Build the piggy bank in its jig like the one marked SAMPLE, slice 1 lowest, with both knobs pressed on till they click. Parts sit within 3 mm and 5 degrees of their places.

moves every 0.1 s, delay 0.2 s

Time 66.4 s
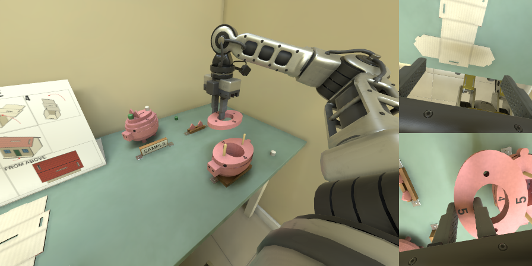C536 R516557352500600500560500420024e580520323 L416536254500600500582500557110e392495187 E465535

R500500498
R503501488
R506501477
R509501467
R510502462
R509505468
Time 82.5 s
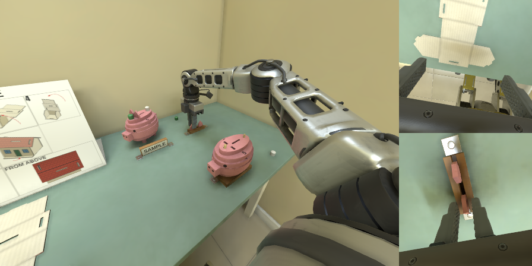C536 R492587384500600500559500419019e543523334 L416537254500600500582500557110e392495187 E465535

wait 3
R500489500
R501478497501498500500
R507472486501489500500
R513471474501479501500
R519473464502471503500e547484490
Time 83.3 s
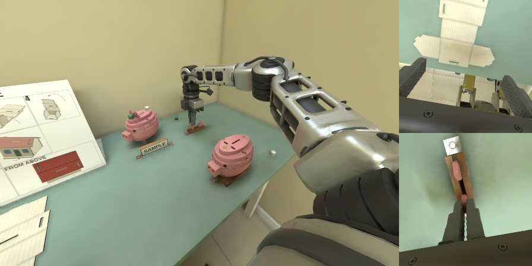C536 R492583383500600500560500420006e544521333 L416537254500600500582500557110e392495187 E465535

R521476457502466503500
R522477454501464503500
R523477454500464503500
R523477454500464503500
R522477453500464504500
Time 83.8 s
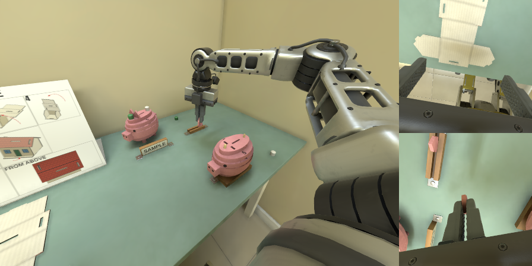C536 R502568363494600503593507464006e568515327 L416537254500600500582500557110e392495187 E465535

R523477453499464504500
R523477453498464503500
R521479457498467502500
R518484462498471502500
R513498474497480502500
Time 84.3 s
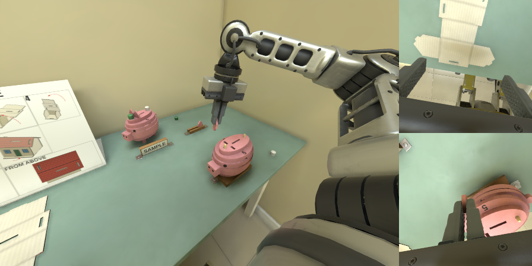C536 R514555337486599497594514531006e588520318 L416536254500600500582500557110e392495187 E465535

R507509486498489501500
R502509494
hold
hold
hold
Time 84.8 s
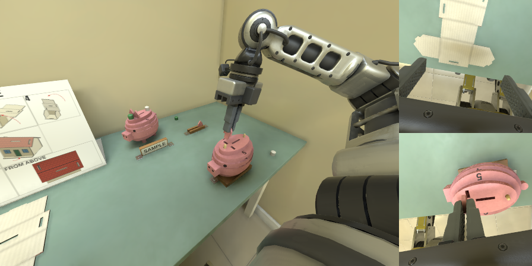C536 R520554325486598490579517558006e594524315 L416536254500600500582500557110e392495187 E465535

R500507501499499500500
R500513501
R500512501
R500506501
R501503501
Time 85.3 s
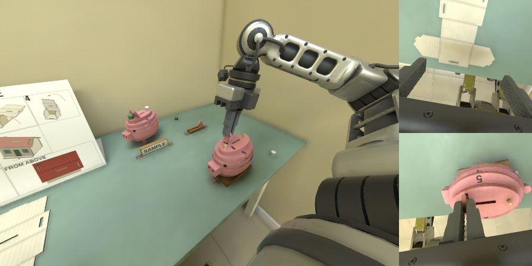C536 R520558325486598489579518559006e594525314 L416536254500600500582500557110e392495187 E465535

hold
R502503501
R502503502501500498500
R501504501503500495500e496492502
R498503499506500492500
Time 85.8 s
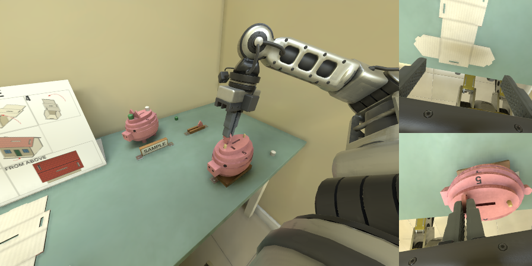C536 R520558326486598489579518559006e595526314 L416537254500600500582500557110e392495187 E465535

R498503498507500492500
R498504499506500493500
R498504499503500495500
R499504499502500497500
hold
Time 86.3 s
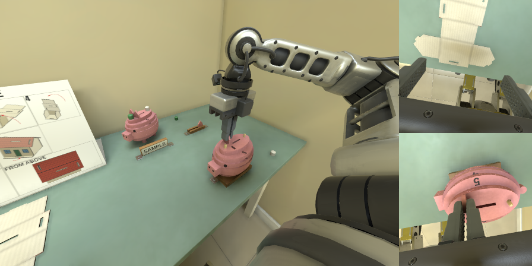C536 R519561325499600499580502560006e590521317 L416537254500600500582500557110e392495187 E465535

hold
R500501500
hold
R500501500499500500510
hold
R500501500500500500500
hold
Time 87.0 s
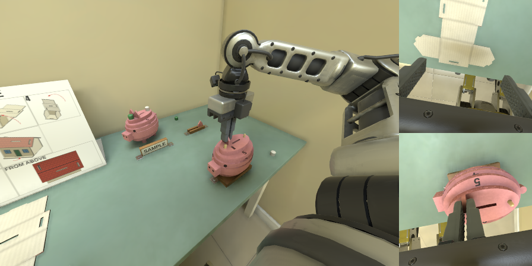C536 R519561325500600500580500560006e589521317 L416537254500600500582500557110e392495187 E465535

R500498500
R500489500
R499481503500502500500
R495483516500511500500
R492491530500521500500
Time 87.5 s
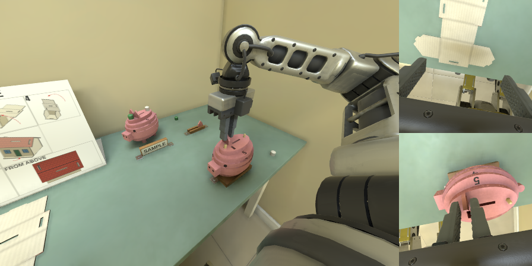C536 R519558325500600500580500559016e589520317 L416537254500600500582500557110e392495187 E465535

R489504541500528500500
R486513548500533500503e481493510
R486518550500535500500e479492510
R486518550501535500500e476496512
R486518551501535500500e473499513
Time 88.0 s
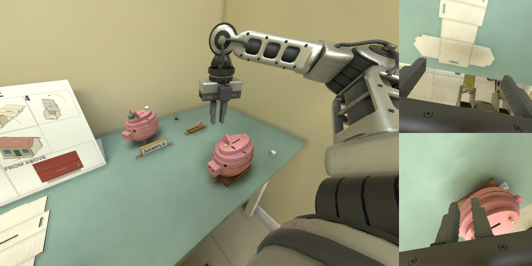C536 R514558345500600499599500515019e582516321 L416536254500600500582500557110e392495187 E465535

R486518551501535500500e469499513
R486518551501535500500e465500513
R486518550501534500500
R487517546501532500500
R488515540501528500500
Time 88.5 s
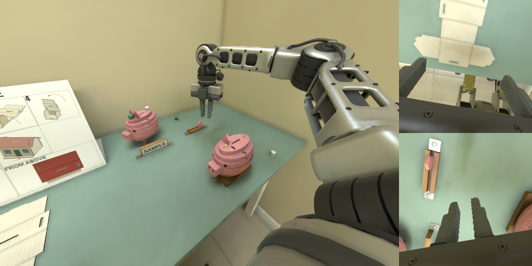C536 R506568373500600499587499450019e565515328 L416537254500600500582500557110e392495187 E465535

R491511531501521500500
R493507521501514500500
R496503511501507500500
R499501503501502500500
hold
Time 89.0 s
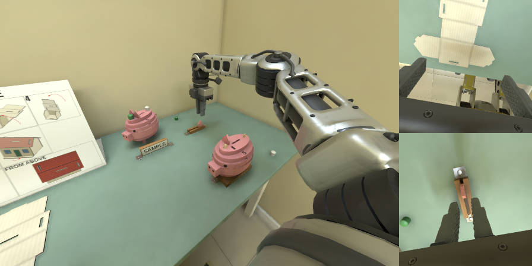C536 R501574390500600499560499420019e545519333 L416537254500600500582500557110e392495187 E465535

hold
R500508501
R500517501
R500522500
R500523500
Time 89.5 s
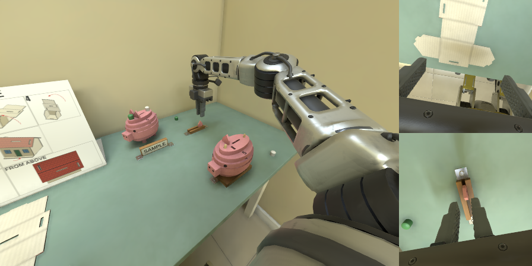C536 R501577391500600500559500419019e544520333 L416537254500600500582500557110e392495187 E465535

R500520500
R500515500
R500507500
hold
hold
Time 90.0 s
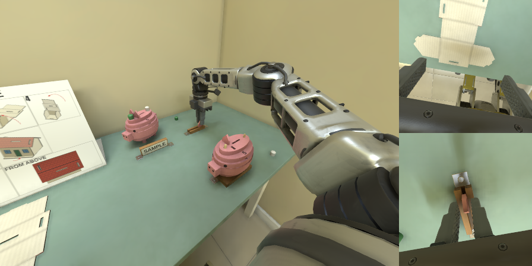C536 R501587391500600500559500420019e545525334 L416537254500600500582500557110e392495187 E465535

R500500500500500500482
hold
hold
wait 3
R500489499
R501477496500498501500
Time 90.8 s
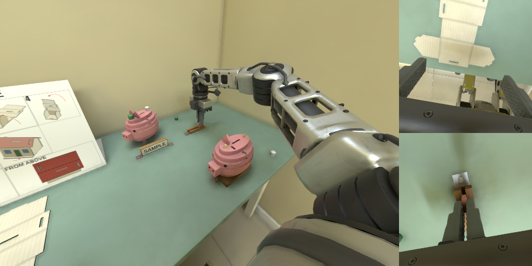C536 R501587391500600500559500420006e545525334 L416537254500600500582500557110e392495187 E465535

R505471484501490501500
R510470471502481501500
R514472460502474502500
R516474454501470503500
R516475451500469503500e545494483
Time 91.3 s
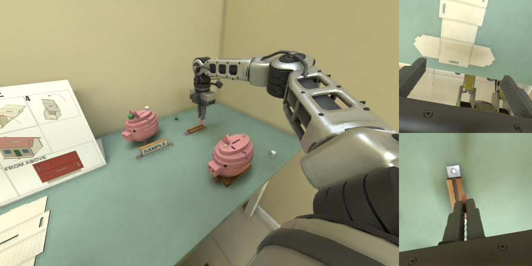C536 R503576384499600502571502429006e555519332 L416537254500600500582500557110e392495187 E465535

R516475451500468502500
R516476451500468503500
R516476450500468503500
R516475450499468503500
R516475450499468503500
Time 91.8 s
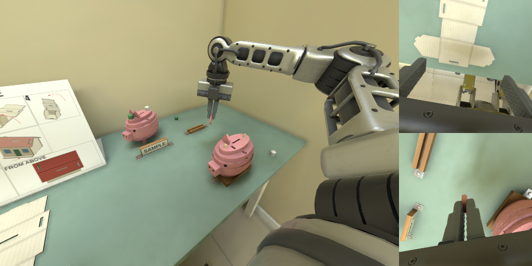C536 R512561358492600502598509481006e580517323 L416536254500600500582500557110e392495187 E465535

R516475450498468503500
R516477451498469503500
R514489456498472502500
R512503463498477501500
R507514478498486501500
